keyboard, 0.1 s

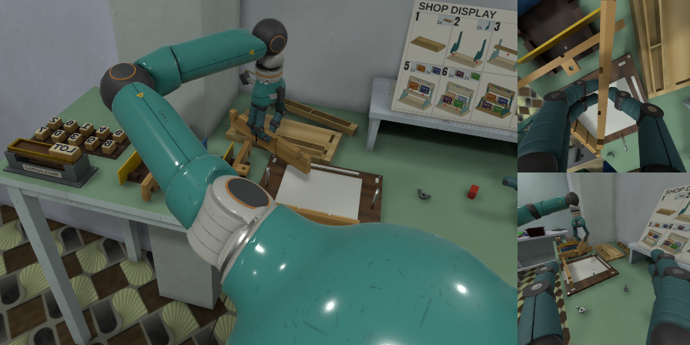R 504 444 596, -71 7 70, 70 1 72, 126, tips 0 -75 146, 12 74 147, -12 74 147. L 47 551 833, 5 100 5, 71 -7 70, 8, tips 0 13 145, 12 -13 146, -12 -13 146. Base. Camera 691, 3 63 78, 100 -5 0

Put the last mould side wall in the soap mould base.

L> d20 w2 q4 x8
